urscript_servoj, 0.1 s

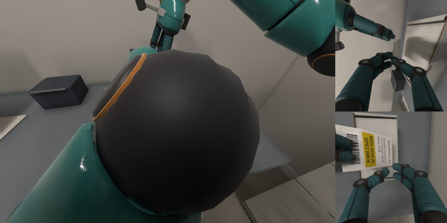R joints 60 27 -23 91 56 -101 44, 535 -71 908, 14 33 -94, 99 4 16, 7, tips 0 -13 145, 12 11 147, -12 11 147. L joints 18 -6 -48 114 -58 -70 48, 453 -27 917, 97 3 -26, -26 -1 -97, 0, tips 0 7 145, 12 -4 146, -12 -6 145. Torso joints 468. Base. Head -14 42. Camera 189 -20 1024, 72 -18 -67, -24 -97 0
servoj([1.0492, 0.4637, -0.4053, 1.5938, 0.9725, -1.7657, 0.7654]) # right
rq_move(241) # right
set_thumb([0.000, -0.013, 0.145]) # right
set_index([0.012, 0.011, 0.147]) # right
set_middle([-0.012, 0.011, 0.147]) # right
servoj([0.3073, -0.1015, -0.8377, 1.9840, -1.0077, -1.2195, 0.8376]) # left
rq_move(255) # left
set_thumb([0.000, 0.007, 0.145]) # left
set_index([0.012, -0.004, 0.146]) # left
set_middle([-0.012, -0.006, 0.145]) # left
set_torso([0.468])
set_base([0.000, 0.000, 0.0000])
set_head([-0.2430, 0.7315])

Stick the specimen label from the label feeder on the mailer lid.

set_thumb([0.000, -0.012, 0.146]) # right
servoj([0.3058, -0.0997, -0.8371, 1.9777, -1.0094, -1.2140, 0.8449]) # left
set_thumb([0.000, -0.007, 0.138]) # left
set_index([0.012, 0.008, 0.141]) # left
set_middle([-0.012, 0.004, 0.141]) # left
set_head([-0.2420, 0.7315])
